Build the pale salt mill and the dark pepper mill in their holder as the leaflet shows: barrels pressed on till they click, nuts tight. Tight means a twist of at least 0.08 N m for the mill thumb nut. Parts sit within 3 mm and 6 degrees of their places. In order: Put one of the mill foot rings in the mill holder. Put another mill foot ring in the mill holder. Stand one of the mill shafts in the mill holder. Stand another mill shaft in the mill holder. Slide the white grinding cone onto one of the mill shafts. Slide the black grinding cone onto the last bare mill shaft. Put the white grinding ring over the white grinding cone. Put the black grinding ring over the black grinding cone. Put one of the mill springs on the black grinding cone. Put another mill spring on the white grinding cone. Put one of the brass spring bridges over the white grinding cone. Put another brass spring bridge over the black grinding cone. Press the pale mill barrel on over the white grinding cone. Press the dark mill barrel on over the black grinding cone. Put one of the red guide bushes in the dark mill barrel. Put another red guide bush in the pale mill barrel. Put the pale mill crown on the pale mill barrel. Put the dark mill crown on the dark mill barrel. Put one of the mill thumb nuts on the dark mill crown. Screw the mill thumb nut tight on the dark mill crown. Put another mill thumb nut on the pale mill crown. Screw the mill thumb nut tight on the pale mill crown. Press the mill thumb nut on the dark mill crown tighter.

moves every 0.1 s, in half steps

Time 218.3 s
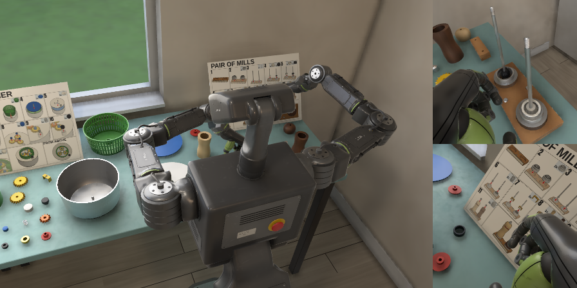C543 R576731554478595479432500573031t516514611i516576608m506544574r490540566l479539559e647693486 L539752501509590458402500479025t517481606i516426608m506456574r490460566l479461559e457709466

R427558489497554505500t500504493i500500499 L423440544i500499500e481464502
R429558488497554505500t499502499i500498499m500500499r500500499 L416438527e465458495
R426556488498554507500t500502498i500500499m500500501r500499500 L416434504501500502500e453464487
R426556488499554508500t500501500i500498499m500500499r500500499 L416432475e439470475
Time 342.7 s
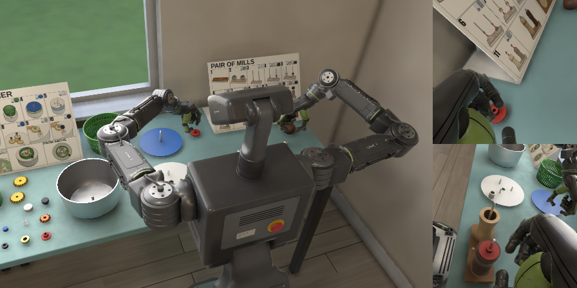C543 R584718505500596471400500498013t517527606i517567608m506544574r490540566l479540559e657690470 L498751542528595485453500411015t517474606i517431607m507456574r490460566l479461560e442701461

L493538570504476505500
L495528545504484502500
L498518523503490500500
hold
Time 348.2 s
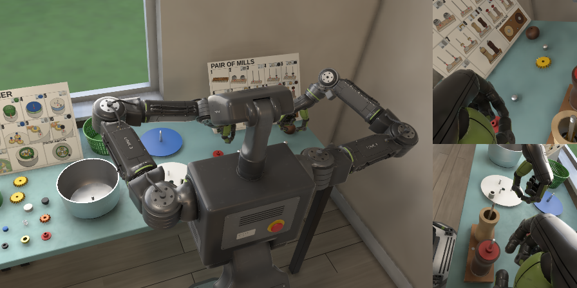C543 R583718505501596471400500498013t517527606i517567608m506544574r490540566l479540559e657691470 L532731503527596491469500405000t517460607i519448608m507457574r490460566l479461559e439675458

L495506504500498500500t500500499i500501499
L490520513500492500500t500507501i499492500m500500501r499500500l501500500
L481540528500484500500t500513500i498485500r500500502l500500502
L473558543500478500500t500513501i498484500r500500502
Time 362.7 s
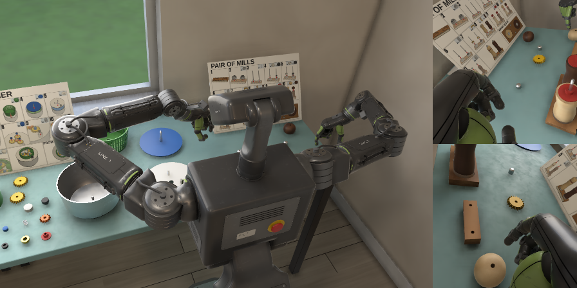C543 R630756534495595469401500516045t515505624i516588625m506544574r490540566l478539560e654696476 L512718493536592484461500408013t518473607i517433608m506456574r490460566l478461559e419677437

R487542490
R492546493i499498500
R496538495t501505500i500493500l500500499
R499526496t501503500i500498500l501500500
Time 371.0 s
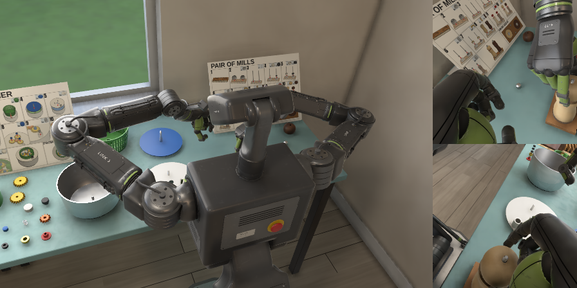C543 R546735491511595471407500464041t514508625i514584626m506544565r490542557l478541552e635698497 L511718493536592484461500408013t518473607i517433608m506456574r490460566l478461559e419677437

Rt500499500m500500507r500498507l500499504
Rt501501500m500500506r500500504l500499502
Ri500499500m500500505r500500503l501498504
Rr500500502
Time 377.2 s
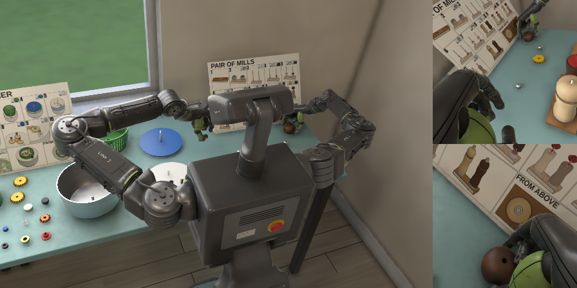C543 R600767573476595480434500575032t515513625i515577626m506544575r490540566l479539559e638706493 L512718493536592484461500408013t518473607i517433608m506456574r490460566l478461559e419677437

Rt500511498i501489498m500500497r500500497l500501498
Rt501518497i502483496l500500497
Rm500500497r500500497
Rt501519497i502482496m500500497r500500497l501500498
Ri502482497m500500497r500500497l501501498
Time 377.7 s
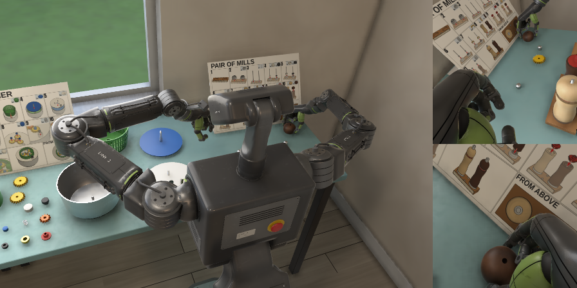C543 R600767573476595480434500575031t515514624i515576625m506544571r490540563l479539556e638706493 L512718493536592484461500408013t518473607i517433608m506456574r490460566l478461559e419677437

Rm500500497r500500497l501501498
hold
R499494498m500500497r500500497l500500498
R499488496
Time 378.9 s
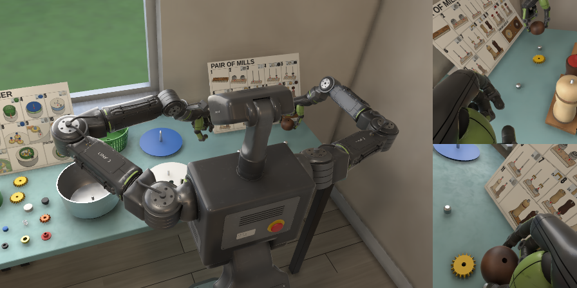C543 R589741548484595474414500551031t515515624i515576625m506545562r490541556l478542551e649697483 L512718493536592484461500408013t518473607i517433608m506456574r490460566l478461559e419677437

R458420410498466501500
R457422409498466501500
R455430406498466501500
R454438401498466501500
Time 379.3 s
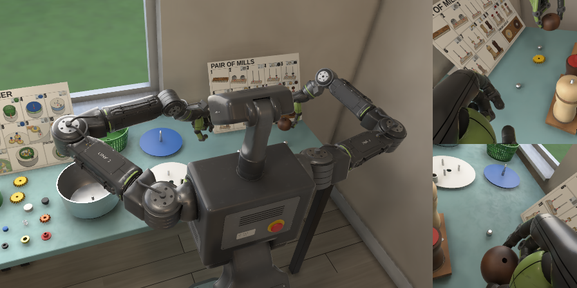C543 R581726527491595471404500527031t515515624i515576625m506545562r490543556l478542551e652694479 L512718493536592484461500408013t518473607i517433608m506456574r490460566l478461559e419677437

R453452397498466501500
R451468395497468500500
R455482403497470500500
R462490418498474501500
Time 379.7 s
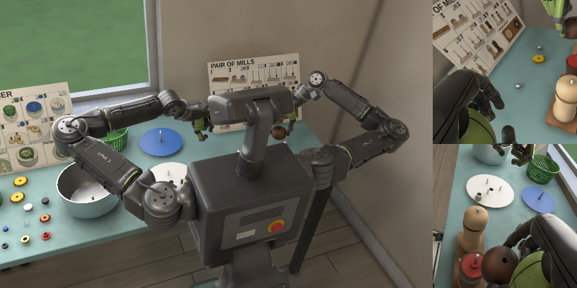C543 R572720506499595469400500505031t515515624i515576625m506545562r490543556l478542551e653693477 L512718493536592484461500408013t518473607i517433608m506456574r490460566l478461559e419677437

R472498440498482501500
R484502464498490501500
R491502482
hold
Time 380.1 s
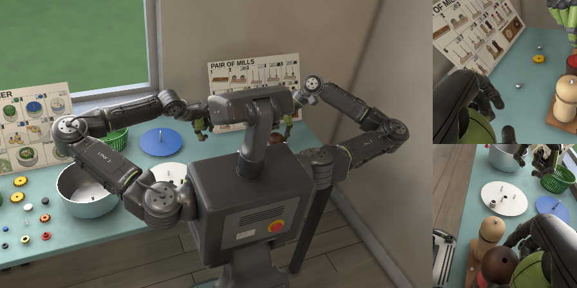C543 R569721500500595469400500498031t515515624i515576625m506545562r490543556l478542551e653693477 L512718493536592484461500408013t518473607i517433608m506456574r490460566l478461559e419677437

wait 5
R499498498
hold
hold
hold
R499502496
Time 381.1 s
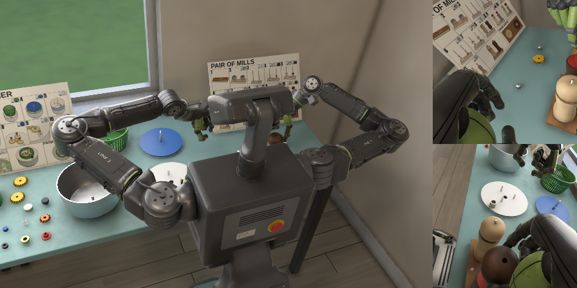C543 R569721500500595469400500498031t515515624i515576625m506545562r490543556l478542551e653693477 L512718493536592484461500408013t518473607i517433608m506456574r490460566l478461559e419677437

R499504496
R500506497
R499506498
R499506498
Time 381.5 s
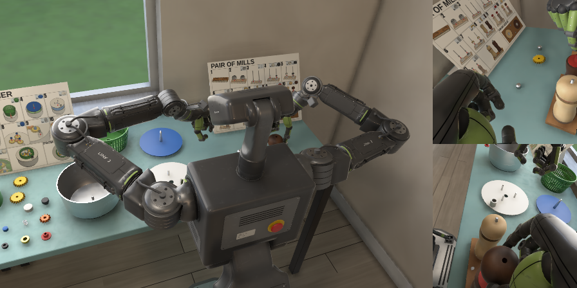C543 R569723500500595469400500498031t515515624i515576625m506545562r490543556l478542551e653693477 L512718493536592484461500408013t518473607i517433608m506456574r490460566l478461559e419677437

R499508498
R499510498
R499508496
R499508496
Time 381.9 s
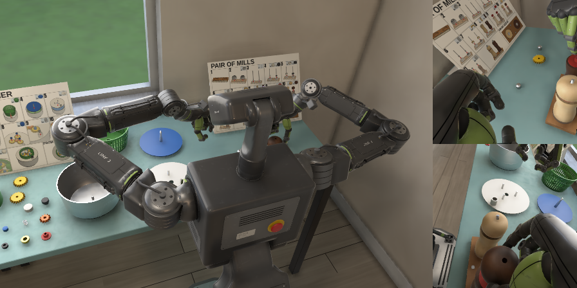C543 R569725500500595469400500498031t515515624i515576625m506545562r490543556l478542551e654693476 L512718493536592484461500408013t518473607i517433608m506456574r490460566l478461559e419677437

R499510498
R499510498
R499508498
hold
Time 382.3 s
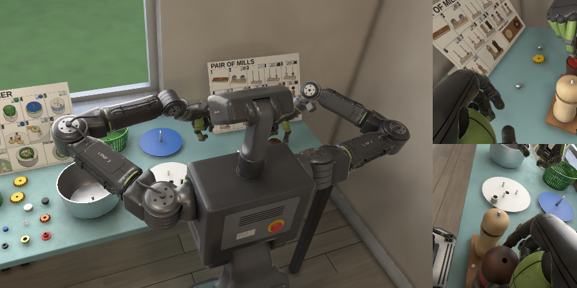C543 R569728500500595469400500498031t515515624i515576625m506545562r490543556l478542551e654693476 L512718493536592484461500408013t518473607i517433608m506456574r490460566l478461559e419677437

hold
hold
R500508497
R502520496
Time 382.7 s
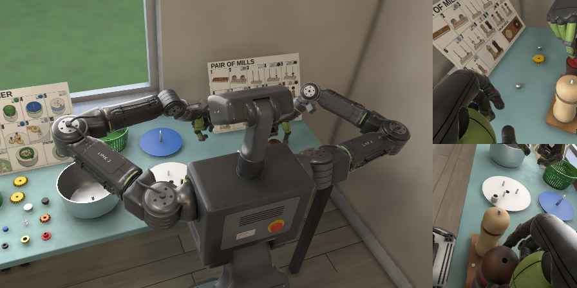C543 R570730500500595469400500498031t515515624i515576625m506545562r490543556l478542551e654693476 L512718493536592484461500408013t518473607i517433608m506456574r490460566l478461559e419677437

R502526496
R500526497
R499518498
R499508498t502514498i501486498
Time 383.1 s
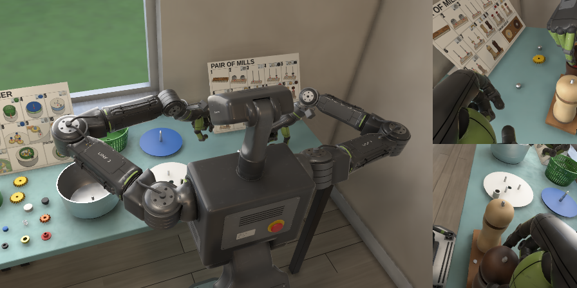C543 R570735500500595469400500498031t515515624i515576625m506545562r490543556l478542551e654694475 L512718493536592484461500408013t518473607i517433608m506456574r490460566l478461559e419677437

Rt500505500i500495500
Rt500499500i500501500
Rt499497500i500503500
Rt500495500i501505500
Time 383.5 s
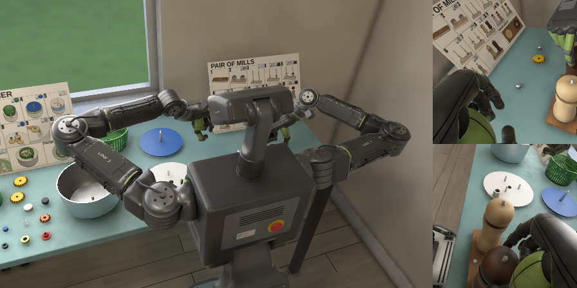C543 R570735500500595469400500498035t515512624i515579626m506545562r490543556l478542551e654694475 L512718493536592484461500408013t518473607i517433608m506456574r490460566l478461559e419677437

Rt500493500i501507500m500499505r500499502l500498504
Rt500496500i500506500m500498507r500498506l500499503
Rt500499500i500503500m500499509r500499505l501498506
Ri499500500m500500506r500499503l501499504
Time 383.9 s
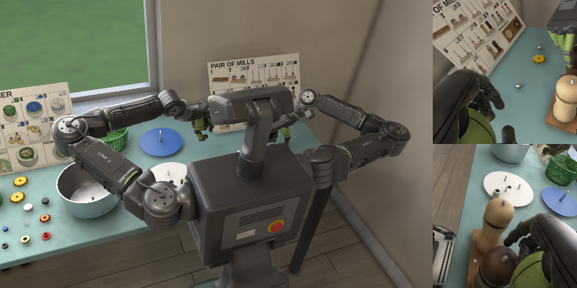C543 R570735500500595469400500498041t515508624i515585626m506543569r490541561l478540554e654694475 L512718493536592484461500408013t518473607i517433608m506456574r490460566l478461559e419677437

Rm500500505r500500502l500500503
Rr500500502l500500502
Rr500500502l500500502
Rr500500502
Rr500500502
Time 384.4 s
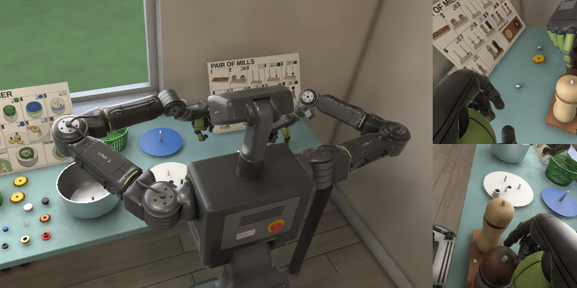C543 R570735500500595469400500498040t515509624i515585626m506543574r490541564l478539559e654694475 L512718493536592484461500408013t518473607i517433608m506456574r490460566l478461559e419677437

R499488498l500500501
R499476498r500499501
R499462498r500499501
R499456496
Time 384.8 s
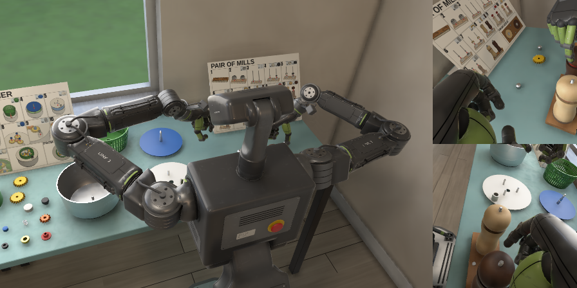C543 R570729500500595469400500498040t515509624i515584626m506543574r490540566l478539560e654694475 L512718493536592484461500408013t518473607i517433608m506456574r490460566l478461559e419677437

R499464496
R499478498
R499490498
hold
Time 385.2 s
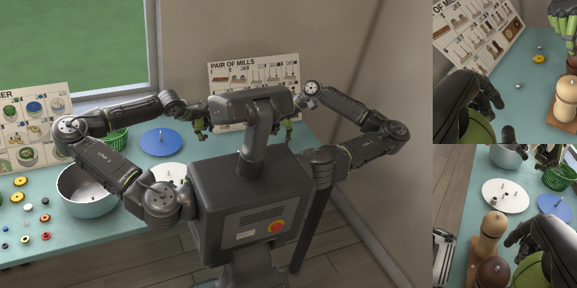C543 R570725500500595469400500498040t515509624i515584626m506543574r490540566l478539560e654693476 L512718493536592484461500408013t518473607i517433608m506456574r490460566l478461559e419677437

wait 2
Ri501501500m500500501
Rt500495501i502507501m499501512
Rt500488500i505514500m498515535
Rt500482499i506517499m499537547
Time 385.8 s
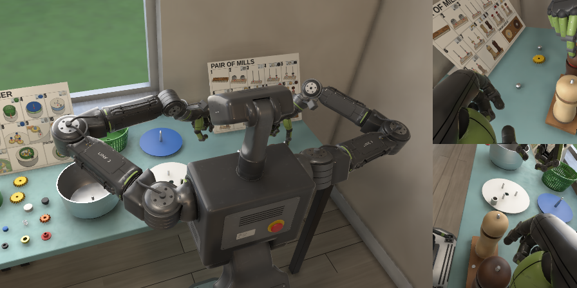C543 R570725500500595469400500498049t515504625i517592626m506544588r490540566l478539560e654693476 L512718493536592484461500408013t518473607i517433608m506456574r490460566l478461559e419677437

Rt500484498i506513498m501558538
Ri505508498m502545518
Rm501528502
Rm500512500
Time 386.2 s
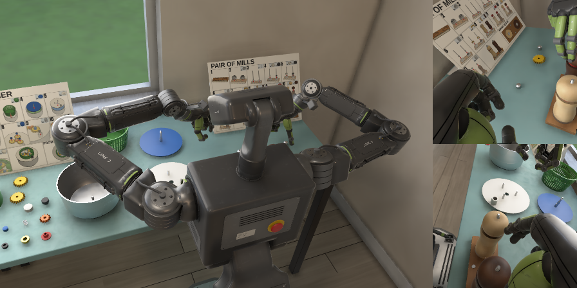C543 R570725500500595469400500498096t515488623i524605624m506599625r490540566l478539560e654693476 L512718493536592484461500408013t518473607i517433608m506456574r490460566l478461559e419677437

Ri500501500m500507500
R499482498
R499454498
R497450497
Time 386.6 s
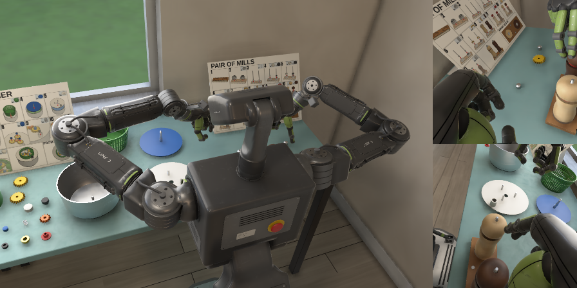C543 R570721500500595469400500498096t515488623i524606624m506606626r490540566l478539560e653693477 L512718493536592484461500408013t518473607i517433608m506456574r490460566l478461559e419677437

Ri500499500
hold
R500498497
hold
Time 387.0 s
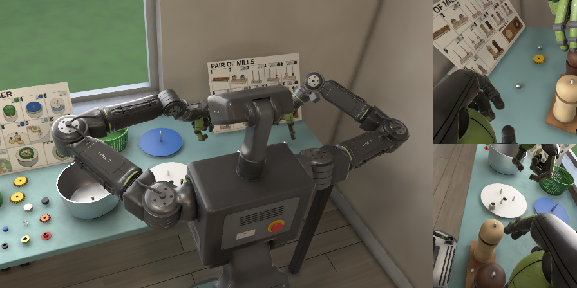C543 R570718500500595469400500498096t515488623i524605624m506606626r490540566l478539560e653693477 L512718493536592484461500408013t518473607i517433608m506456574r490460566l478461559e419677437

B497500500
B487500500
B473500500
B460500499
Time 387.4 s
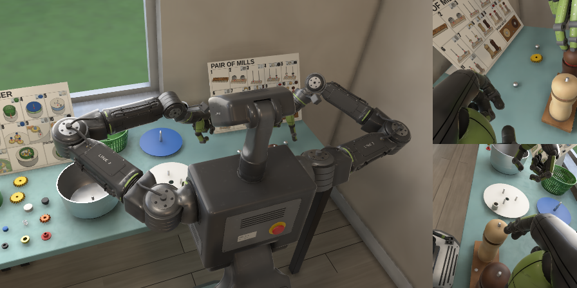C543 R571718496501595468400500498096t515488623i524605624m506606626r490540566l478539560e655692472 L513718489536592484461499408013t518473607i517433608m506456574r490460566l478461559e421677432

B449500499
B442500499
B440500500
B442500500
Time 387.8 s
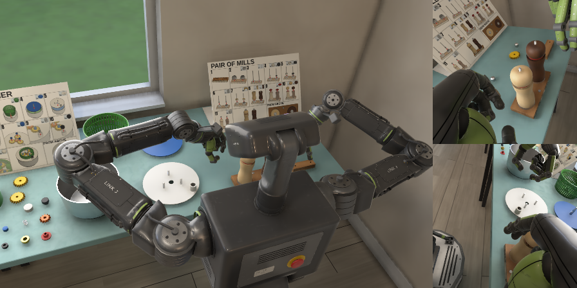C543 R581718471500595469400499498096t515488623i524605624m506606626r490540566l478539560e664692449 L523717465536592485461500408013t518473607i517433608m506456574r490460566l478461559e430677410

B446500500
B454500499
B465500499
B478500500
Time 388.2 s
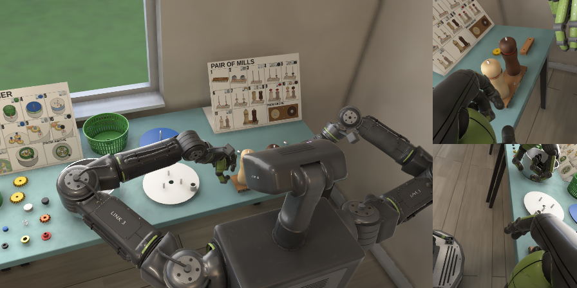C543 R589718452500595469400499498096t515488623i524605624m506606626r490540566l478539560e672693430 L531717446536592485461500408013t518473607i517433608m506456574r490460566l478461559e437677391

hold
hold
hold
hold
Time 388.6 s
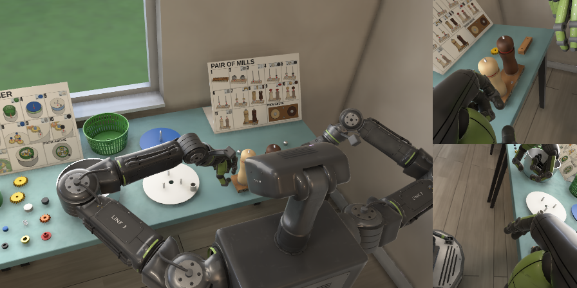C543 R589718452500595468400500498096t515488623i524605624m506606626r490540566l478539560e672693429 L531718445536592484461500408013t518473607i517433608m506456574r490460566l478461559e438677389

hold
hold
hold
R497498500
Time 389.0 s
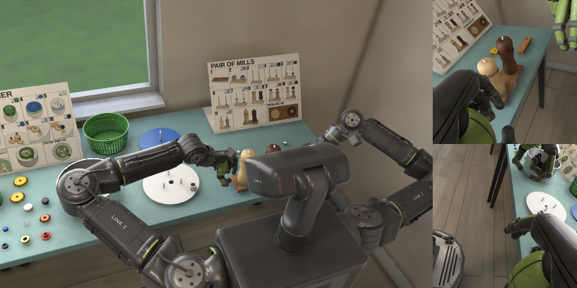C543 R589718451500595469400500498096t515488623i524605624m506606626r490540566l478539560e672693428 L531718444536592485461500408013t518473607i517433608m506456574r490460566l478461559e438677389

hold
hold
R500498510502504499500t500506502i500491502m500493500
R502496524503508500500t500512501i500484501m500488499
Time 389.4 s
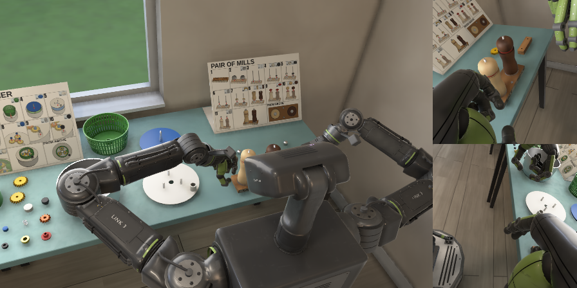C543 R589718452500595469400500499096t515489623i524604625m506605626r490540566l478539560e672693429 L531718445536592484461500408013t518473607i517433608m506456574r490460566l478461559e438677389

R503496549506514501500m500489500
R505498570507520499500t500511500i500490500m500488500
R509500591509526498500t500510500i500489500m500487501
R509502603509530498500t500513500i500488500m500488500
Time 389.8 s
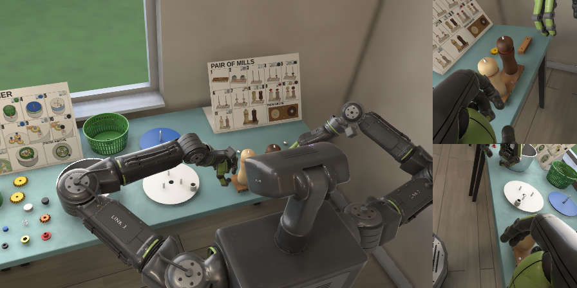C543 R590718467496596473401500514070t515503624i524586626m506589626r490540566l478539560e670694432 L531718445536592484461500408013t518473607i517433608m506456574r490460566l478461559e438677389

R509510606510532497500t500512500i500489500m500488500
R509520606510532497500t500511500i500488500m500488500
R509532603510532497500t500510500i500495500m500488500
R508544599512532496500t500510500i500494500m500494500e479508525
